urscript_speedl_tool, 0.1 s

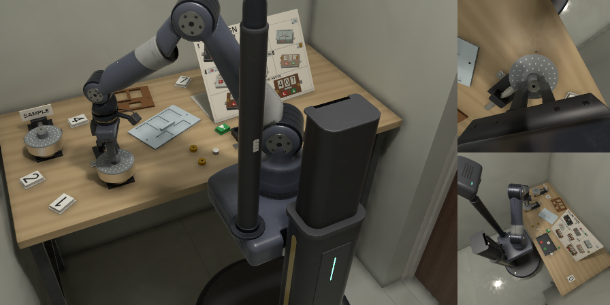R -330 900 1064, 0 100 0, 6 0 -100, 26. Base. Camera 994, 0 64 76, 100 0 0

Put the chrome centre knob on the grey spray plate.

speedl(in_tool([0.000, 0.000, 0.000, 0.00, 0.00, 0.00]), a=5)
rq_move(161)
set_base([0.000, 0.000, 0.00])
